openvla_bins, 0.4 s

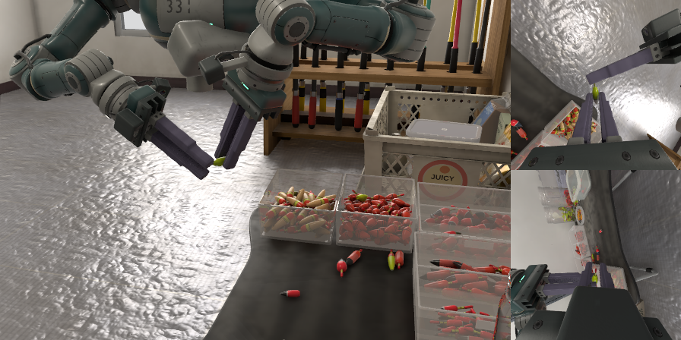R -77 -7 751, 76 62 -19, -35 64 68, 14. L -42 -21 769, -34 73 59, -59 -66 47, 11. Camera 665, -1 -94 -35

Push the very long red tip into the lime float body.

113 116 130 128 128 128 128 132 127 131 124 128 130 1
